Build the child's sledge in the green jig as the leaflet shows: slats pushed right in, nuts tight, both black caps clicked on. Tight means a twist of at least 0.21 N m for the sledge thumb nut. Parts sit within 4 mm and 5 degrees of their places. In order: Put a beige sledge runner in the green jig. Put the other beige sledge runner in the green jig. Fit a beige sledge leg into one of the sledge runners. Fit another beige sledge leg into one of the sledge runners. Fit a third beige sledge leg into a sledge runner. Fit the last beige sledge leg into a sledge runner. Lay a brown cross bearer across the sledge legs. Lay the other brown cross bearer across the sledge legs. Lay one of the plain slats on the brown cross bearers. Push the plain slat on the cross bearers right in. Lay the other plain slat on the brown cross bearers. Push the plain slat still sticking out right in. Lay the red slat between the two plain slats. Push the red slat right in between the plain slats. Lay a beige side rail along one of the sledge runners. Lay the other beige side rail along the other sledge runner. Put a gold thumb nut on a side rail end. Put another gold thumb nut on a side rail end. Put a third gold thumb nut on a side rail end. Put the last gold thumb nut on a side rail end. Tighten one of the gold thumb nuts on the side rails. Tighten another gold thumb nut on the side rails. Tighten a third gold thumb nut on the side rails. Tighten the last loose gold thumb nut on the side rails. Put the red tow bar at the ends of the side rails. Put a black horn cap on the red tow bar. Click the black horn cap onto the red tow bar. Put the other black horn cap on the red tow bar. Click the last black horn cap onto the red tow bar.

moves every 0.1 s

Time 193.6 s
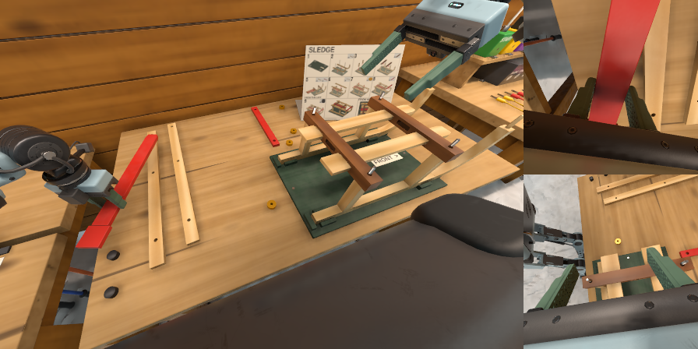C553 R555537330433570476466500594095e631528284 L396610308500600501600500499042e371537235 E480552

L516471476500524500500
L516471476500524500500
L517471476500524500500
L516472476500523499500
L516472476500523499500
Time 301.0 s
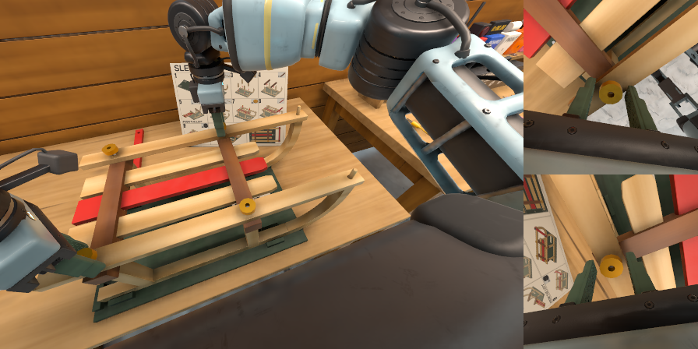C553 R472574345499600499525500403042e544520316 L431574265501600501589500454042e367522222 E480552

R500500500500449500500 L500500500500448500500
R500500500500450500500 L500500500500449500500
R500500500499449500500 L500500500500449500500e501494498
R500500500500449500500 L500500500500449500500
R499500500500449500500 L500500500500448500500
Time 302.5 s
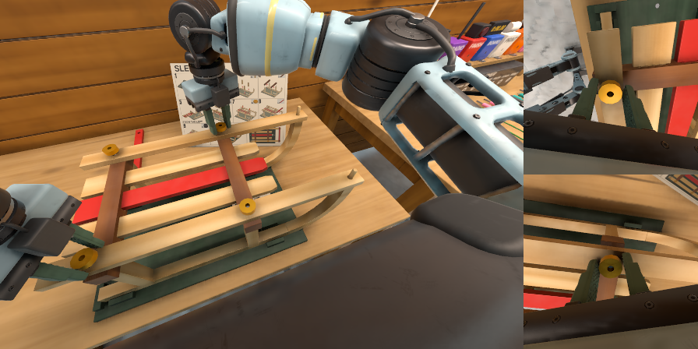C553 R472575345498600499577502564029e544525317 L431575265501600501501499600028e369515220 E480552

L500500500500501500472
R500500500500504500500 L500500500500504500500
R500500500500523500500e500496499 L500500500500522500500
R500500500500542500500 L500500500500541500500
R500500500500550500500 L500500500500550500500
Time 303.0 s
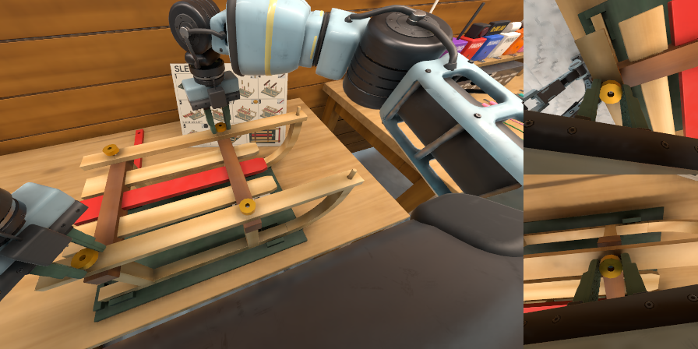C553 R472575345498600499594502535029e544525317 L431575265501600501534499594027e368517220 E480552

R500500500500551500500 L500500501500552500500
R500500500500552500500e499494498 L500500501500552500500e499504502
R500500500500552500500 L500500500501552500500
R500500500500552500500 L500500500501552500500
R499500500500552500500 L500500501500552500500e499505502
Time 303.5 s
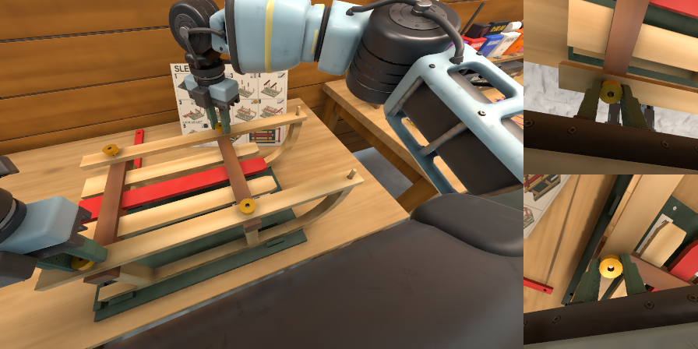C553 R472575345498600499581501441029e544522316 L431575265500600501597499523027e367521221 E480552

R499500500500552500500 L500500500500552500500
R499500500500552500500 L500500500501552500500
R499500500500552500500e499493498 L500500500501551500500e499504500
R499500500500552500500 L500500501500552499500
R499500500500552500500 L500500500500552499500
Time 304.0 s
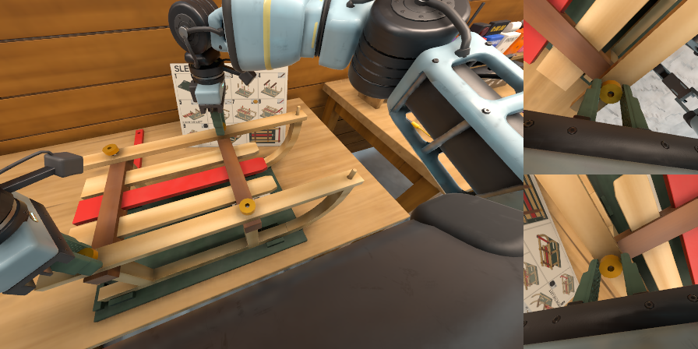C553 R472575345499600499505499400029e543519315 L431575265500600501579500439027e367523222 E480552

R499500500500552500500 L500500500500552500500e498504500
R499500500500552500500 L500500500500552500500
R499500500501552500500e499492497 L500500500500552499500
R499500500501552500500 L500500500500552499500
R500500500500552500500 L500500500500552500500e499504501
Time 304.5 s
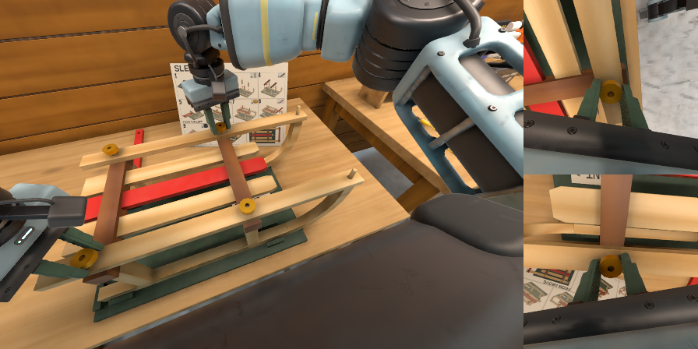C553 R472575344499600499414498450029e543516314 L431575265500600501482501402027e367527223 E480552

R500500501500552500500 L500500500500552500500
R500500501500552500500 L500500500500552499500
R500500501500552500500 L500500500500552499500e500504500
R500500501501552500500e499490495 L500500500500552500500
R500500501501552500500 L500500500500552500500
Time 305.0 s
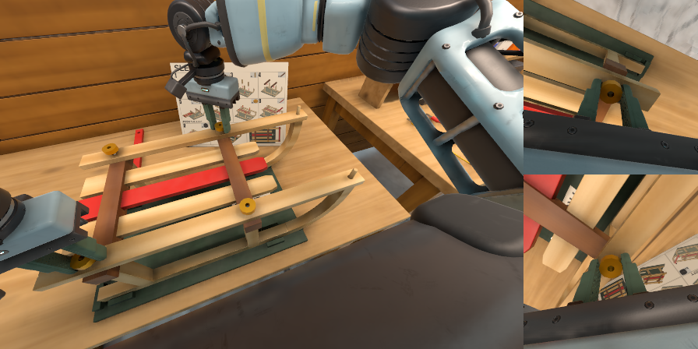C553 R472574344498600499411499545029e542512313 L431575265500600501408501461027e367528223 E480552

R500500501500552500500 L500500501500552500500
R501500501500552500500 L500500501500552500500e499505501
R501500501500552500500 L500500500500552500500
R501500501500552500500 L500500500500552500500
R501500501500548499500 L500500500500548499500e500503500
